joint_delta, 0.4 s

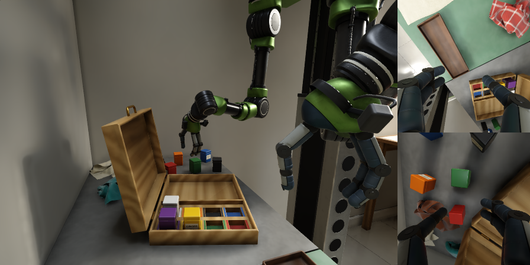R joints -28 -2 105 -52 -100 -98, 457 -147 127, 9 -17 -98, -43 88 -19, 61, tips 0 -40 145, 12 39 146, -12 38 146. L joints 53 8 117 49 -109 121, 396 489 255, 8 -5 -100, 86 -49 9, 69, tips 0 43 145, 12 -42 146, -12 -43 146. Torso joints 728. Base. Camera 639 715 399, -25 -94 -22, -97 26 0

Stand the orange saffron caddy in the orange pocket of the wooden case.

R641524464501471536501t500500500i500500500m500500500 L500500500500500500501t500500500m500499500 B500500500
